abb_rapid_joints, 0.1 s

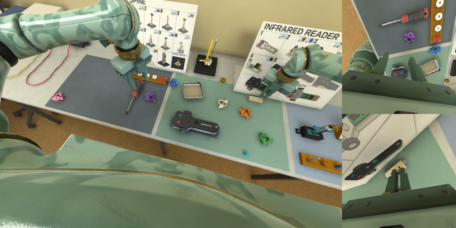R joints 89 35 -112 59 -103 76 -148, 580 -321 846, 0 0 -100, -50 -87 0, 8. L joints 81 51 -78 121 120 -115 -10, 407 211 981, 0 -1 -100, 89 -45 0, 50. Torso joints 346. Base. Camera 124 16 1361, 43 11 -90, 25 -97 0
T_ROB_R: MoveAbsJ [88.5,34.7,-111.8,58.6,-103.0,75.8,-148.1], vmax, fine, tool0;
T_ROB_R: g_MoveTo 7.8;
T_ROB_L: MoveAbsJ [80.9,51.3,-78.3,120.6,119.6,-115.3,-10.5], vmax, fine, tool0;
T_ROB_L: g_MoveTo 49.6;
Set_torso [345.6];
Set_base [0.0,0.0,0.0];

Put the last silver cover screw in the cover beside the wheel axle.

T_ROB_R: MoveAbsJ [94.3,37.3,-113.1,65.6,-103.8,79.5,-154.8], vmax, fine, tool0;
T_ROB_R: g_MoveTo 0.0;
T_ROB_L: MoveAbsJ [72.6,54.0,-72.3,115.1,114.3,-114.5,-44.9], vmax, fine, tool0;
